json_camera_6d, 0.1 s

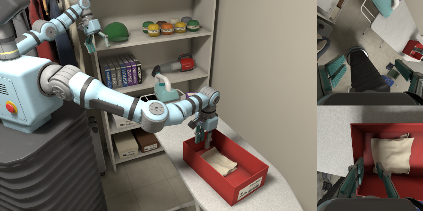R 190 153 1011, 2 81 58, 54 49 -69, 35. L -306 -294 1258, 31 90 30, 79 -7 -61, 120. Camera 1624, -3 -86 -52
{"right": {"position": [0.190, 0.153, 1.011], "rotation": [0.844, -0.327, 0.425, 0.536, 0.485, -0.691], "gripper": 0.035}, "left": {"position": [-0.306, -0.294, 1.258], "rotation": [0.527, -0.422, 0.738, 0.792, -0.072, -0.606], "gripper": 0.120}}

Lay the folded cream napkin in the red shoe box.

{"right": {"position": [0.181, 0.146, 1.023], "rotation": [0.840, -0.332, 0.430, 0.543, 0.505, -0.671], "gripper": 0.035}, "left": {"position": [-0.307, -0.294, 1.259], "rotation": [0.527, -0.422, 0.738, 0.792, -0.073, -0.606], "gripper": 0.120}}
